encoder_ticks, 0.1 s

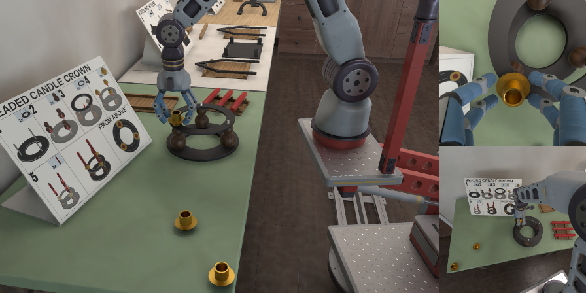R joints 0 23 113 0 44 -170, 796 -2 116, 0 0 -100, -98 18 0, 45, tips 18 -31 147, 18 30 146, -18 31 146, -18 -31 146. Torso joints 355. Base. Camera 723 1045 644, -4 -85 -52, -100 5 0
2052,2311,3331,2052,2548,109,45,18,-31,147,18,30,146,-18,31,146,-18,-31,146,355,0,0,2048

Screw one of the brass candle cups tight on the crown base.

2052,2311,3331,2052,2548,114,38,18,-26,147,18,26,146,-18,26,146,-18,-27,146,355,0,0,2048
